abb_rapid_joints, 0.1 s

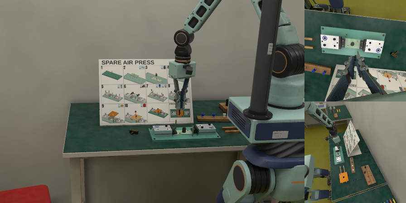R joints -25 30 20 119 -18 33 -143, 343 280 127, 1 0 -100, -36 93 0, 8. Torso joints 359. Base. Camera -1107 630 649, 93 -15 -33, -15 -99 3
MoveAbsJ [-24.9,30.0,20.1,119.1,-18.4,33.5,-143.4], vmax, fine, tool0;
g_MoveTo 8.1;
Set_torso [359.1];
Set_base [0.0,0.0,0.0];

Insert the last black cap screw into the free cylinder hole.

MoveAbsJ [-27.1,32.7,25.3,115.9,-23.4,35.9,-152.9], vmax, fine, tool0;
g_MoveTo 0.0;
Set_base [0.0,-0.1,0.0];
